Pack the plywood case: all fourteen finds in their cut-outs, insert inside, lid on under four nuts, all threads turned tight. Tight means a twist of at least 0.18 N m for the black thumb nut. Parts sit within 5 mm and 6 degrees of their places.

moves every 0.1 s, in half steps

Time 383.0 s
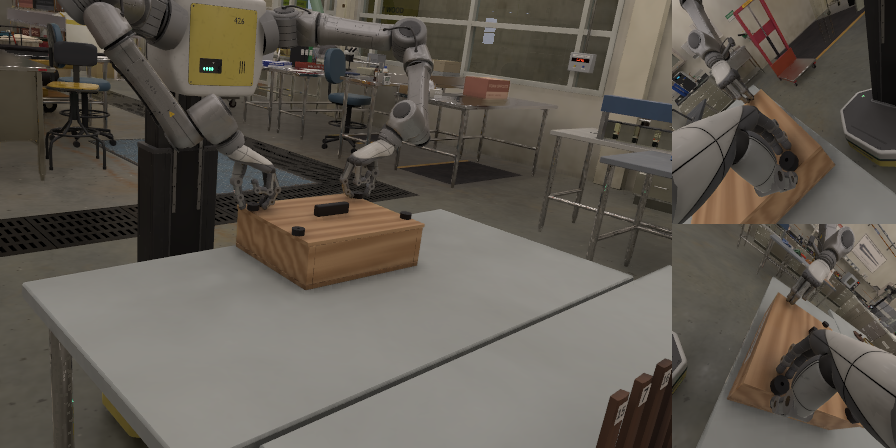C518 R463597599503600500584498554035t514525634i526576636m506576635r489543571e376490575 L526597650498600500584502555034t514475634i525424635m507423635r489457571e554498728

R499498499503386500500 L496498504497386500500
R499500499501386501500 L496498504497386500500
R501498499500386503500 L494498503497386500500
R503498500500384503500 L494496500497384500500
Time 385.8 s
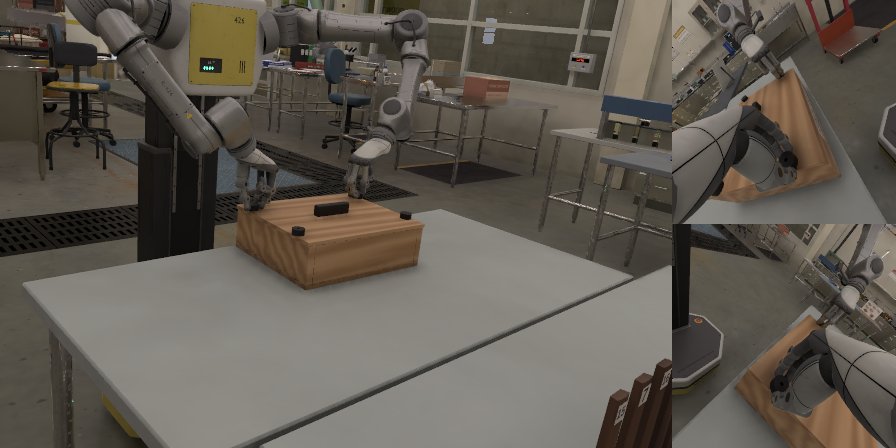C518 R463597599500600502568499573022t515531634i526568636m507569635r489545565e382495575 L526597650499600498568503573022t515469635i526430636m507430635r489455566e555492735

R496500502500614497500 L500498500500614503500
R496498502500616497500 L499498499501616501500
R497498503500616497500 L497498497501616501500
R497498503497616497500e518496501 L497498497503616500500
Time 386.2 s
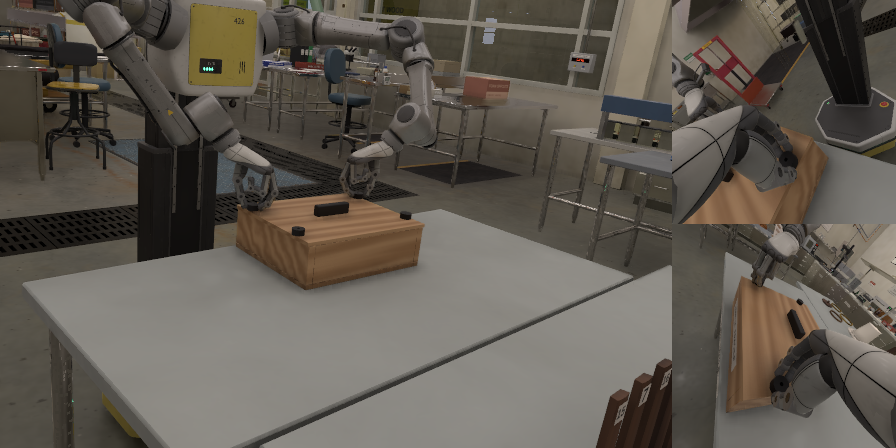C518 R463597599502600501600498498022t515530634i526568636m507569635r489545565e375489575 L526597650497600499600503499022t515468634i526430636m507430635r489455566e552498718

R497498503497614500500e525528499 L496498499501614499500
R494500503497614500500e547540499 L496498499501614499500
R496500504497614500500 L496498499503616500500
R497498506496614502500e594542510 L496500499501616499500
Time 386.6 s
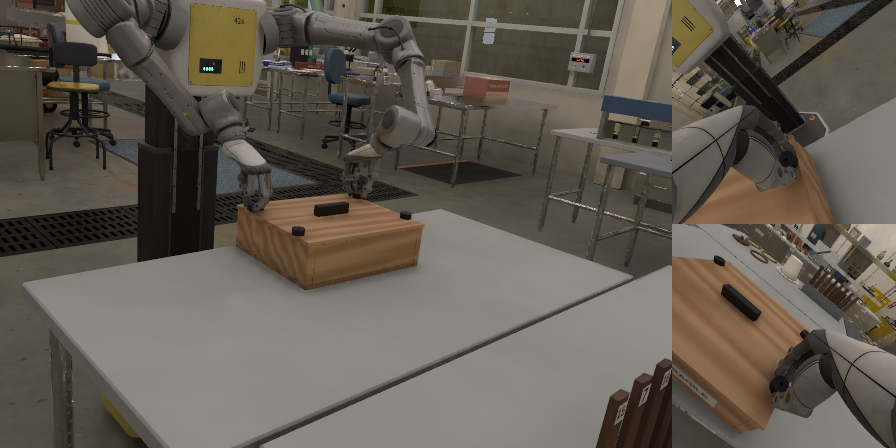C518 R463597599503600500574498432022t515530634i526568636m507568635r489545565e383496575 L526597650497600501574503433022t515469635i526430636m507430635r489455566e542499698

R497498506497616503500 L494498500501616499500e442478421
R499498504497608503500 L494498500503608497500
R499498504497594503500e578538522 L496498502503596497500
R497498506497570503500 L496498502501572499500e479496476
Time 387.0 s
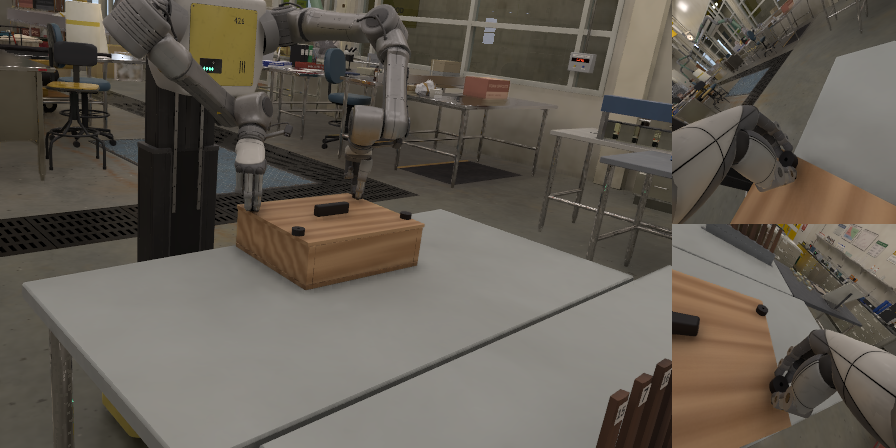C518 R463598599501600499498499400022t515530634i526568636m507568635r489545565e400504579 L526597650500600503499503400022t515468634i526430636m507430635r489455566e532493685

R497498506497536503500 L496498502501536499500
R499498504
hold
L497498503500500500500
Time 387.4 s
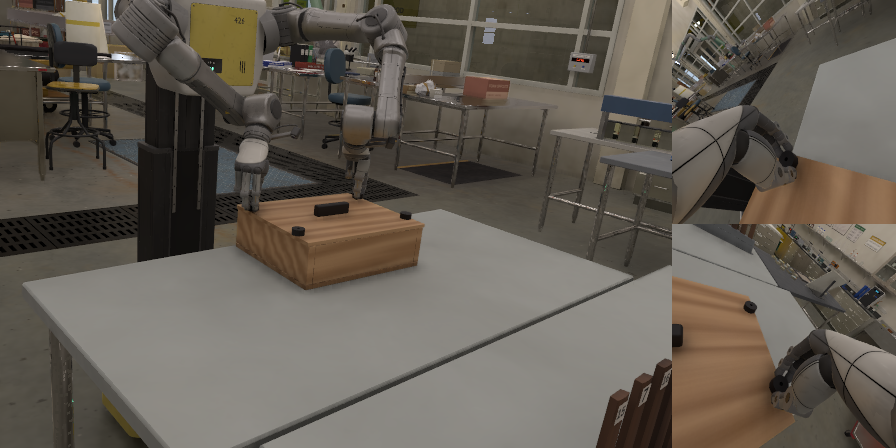C518 R463598599500600498488498401022t515530634i526568636m507569635r489545565e404505580 L526597650500600503490503401022t515468634i526430636m507430635r489455566e531493684

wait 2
Rt500503500i500498500m500499500 Lt501498499
Rt500501500i500499500m500499500 Lt500499500i500501500m500501500
R497498503500496500500t500499500i500501500m500501500 Lt500501500i500499500m500499500
L497498503500498500500
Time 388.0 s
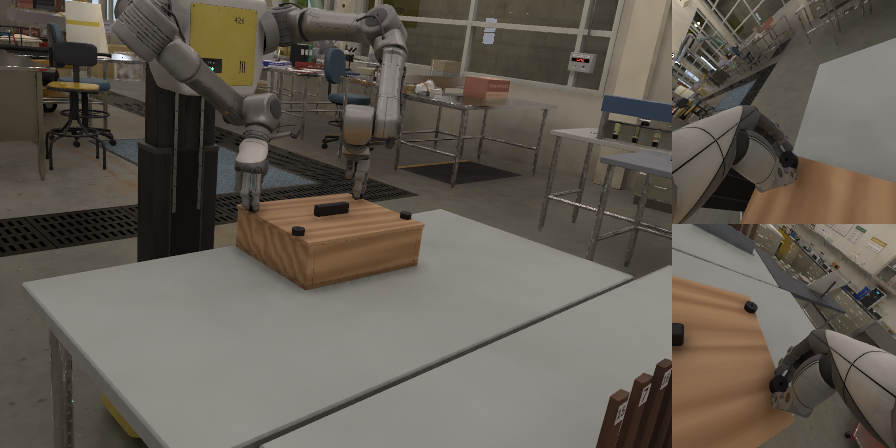C518 R463597599500600498490498401023t515529634i527569636m507569636r489545565e404505580 L526597650500600503490503401024t515470635i526429636m507430635r489455566e532493685

Rt500499500i500501500m500501500 Lt500501500i500498500m500498500
R499498501500494500500t500498500i500501500m500502500 L499498501500494500500t500501500i500498500m500498500
R499498501500466500500t499495500i499505500m500505500 L499498501500468500500t499504500i500495500m500495500
R499498501500436500500t499495500i499509499m500506500r500499503e463476488 L500498503499436499500t499505500i500495500m500495500r500501503
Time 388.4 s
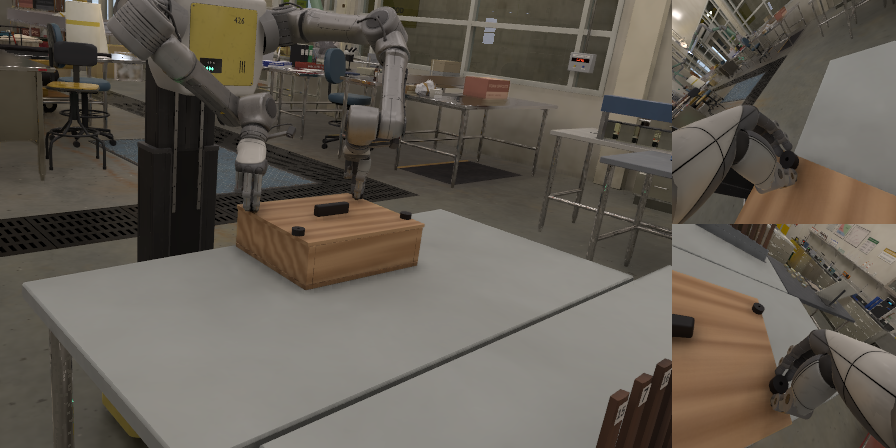C518 R463598599500600498499498400028t515527634i526571636m507572635r489545565e402505579 L526597650500600504500504400028t515471635i526427636m507427635r489455566e532494685

R499498501500410500500t500497500i499506499r500499504 L500498503499410499500i500497500m500497500r500501504
R499498501501394499500t500500499r500499505e415464480 L500500503499394501500r500501504
R497496503501386499500t500501500i500499500e407458483 L502500504499386501500r500500503
R497496503501384499500 L502498504499384501500
